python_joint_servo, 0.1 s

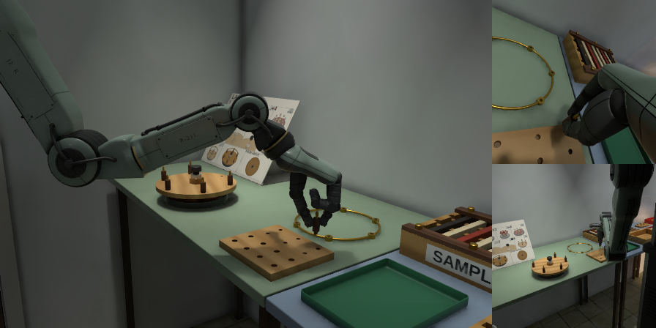R joints 40 21 91 0 -72 0, 592 -402 73, 5 -4 -100, 77 -64 7, 1, tips 19 41 148, 22 70 150, 8 52 85, -13 49 75. Torso joints 610. Base. Camera -20 -947 380, 60 77 -23, 79 -62 1
arm.servo_j([0.697, 0.369, 1.592, 0.006, -1.248, -0.006])
arm.gripper.move(0.001)
arm.move_thumb(0.019, 0.041, 0.148)
arm.move_index(0.022, 0.070, 0.150)
arm.move_middle(0.008, 0.052, 0.085)
arm.move_ring(-0.013, 0.049, 0.075)
torso.move(0.610)
base.move(0.000, 0.000, 0.000)

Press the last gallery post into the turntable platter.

arm.servo_j([0.617, 0.365, 1.633, -0.024, -1.294, 0.037])
arm.gripper.move(0.000)
arm.move_thumb(0.021, 0.053, 0.144)
arm.move_index(0.024, 0.058, 0.146)
arm.move_middle(0.008, 0.052, 0.081)
arm.move_ring(-0.013, 0.049, 0.073)
